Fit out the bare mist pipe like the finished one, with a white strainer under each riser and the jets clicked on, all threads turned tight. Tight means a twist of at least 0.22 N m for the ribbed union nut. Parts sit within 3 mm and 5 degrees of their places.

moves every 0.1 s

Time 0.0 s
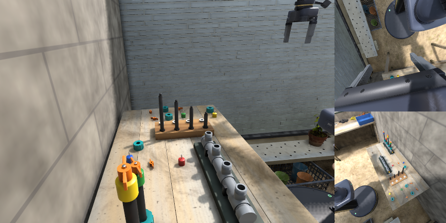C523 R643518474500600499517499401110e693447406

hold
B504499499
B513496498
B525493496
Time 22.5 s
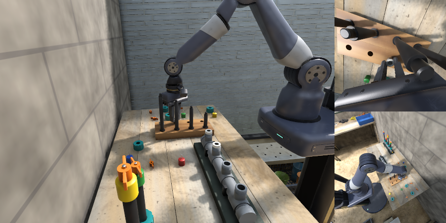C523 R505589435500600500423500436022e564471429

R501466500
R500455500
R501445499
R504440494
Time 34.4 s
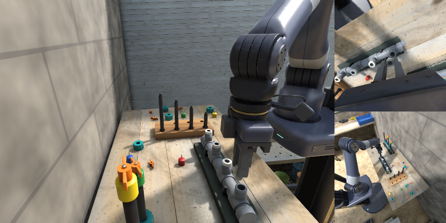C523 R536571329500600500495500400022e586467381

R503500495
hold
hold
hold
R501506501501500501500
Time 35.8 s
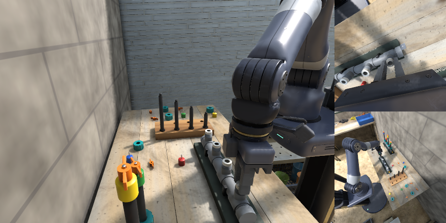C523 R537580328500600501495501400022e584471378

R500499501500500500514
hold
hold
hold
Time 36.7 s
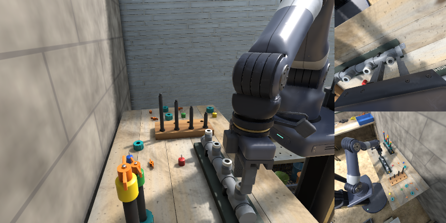C523 R537577328500600501496501400036e585470378

R495465518499495507500
R491455530499492512500
R488452538499489516500
R487452542498487519500
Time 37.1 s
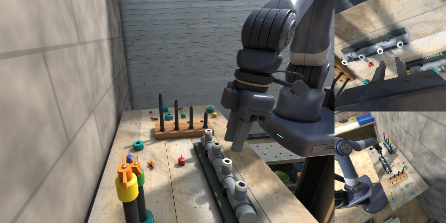C523 R533558341480598498510500400030e595458391

R487452543497487519500
R489456539497490516500
R491463533498492512500
R493473524499495508500
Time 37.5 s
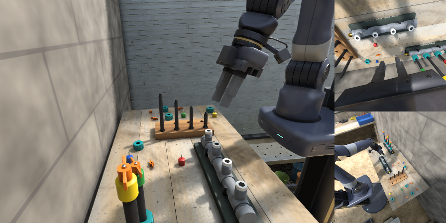C523 R529541357460591490524500403030e610449410

R496482516499497505500
R498490509
R499496504
hold
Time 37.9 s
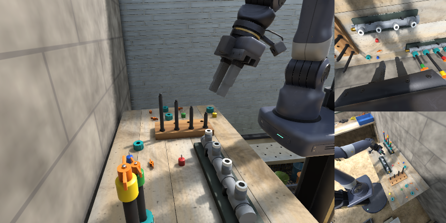C523 R528537360458590489526500403030e614448414

hold
hold
R499503508500500499500
R497508518501500498500
R495514533502500495500
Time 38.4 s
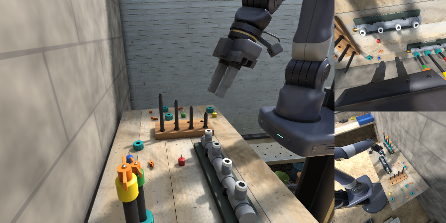C523 R527539363459591489526500403030e614448414

R493520545502500492500
R492525554503500489500
R492526557504500488500
R492526558505500487500
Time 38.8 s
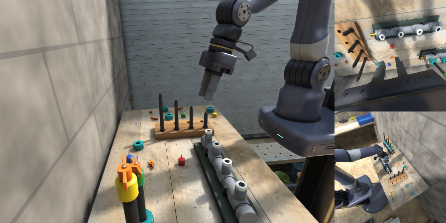C523 R525549385473596492526500403030e609449416

R492526558505500486500
R492525557505500486500
R492524555504500488500
R493521548503500491500
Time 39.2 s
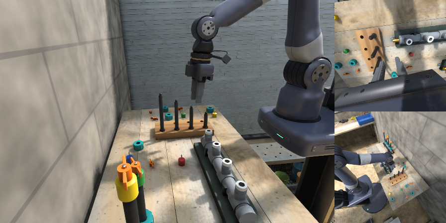C523 R522560409493600497526499404030e596452419

R495517539503501493500
R496511526
R498507516501500498500
R499503508
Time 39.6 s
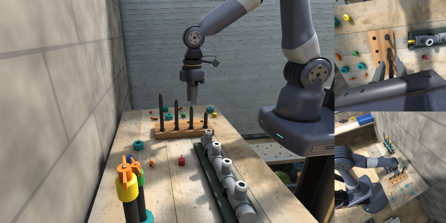C523 R521565422501600499526499403030e589455422

R500500502501500500500
hold
hold
R500505500
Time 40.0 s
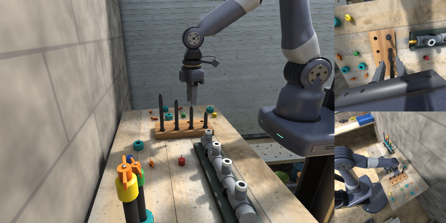C523 R521566422501600500526500403030e588455422

R500512500
R501520500
R501525500
R501523500
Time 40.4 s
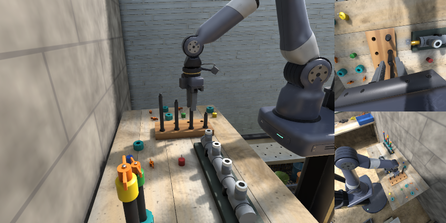C523 R521574422501600500526500403030e584457422

R500519500
R500512501
R501507501
R501503501
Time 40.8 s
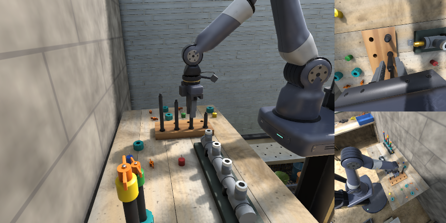C523 R521580422501600500526500403030e580459422

hold
hold
R501499500500500500478
hold
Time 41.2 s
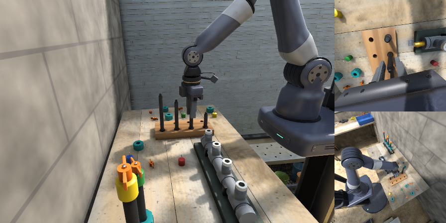C523 R521580422501600500526500403025e579460422

hold
hold
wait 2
R500500500500500500494
hold
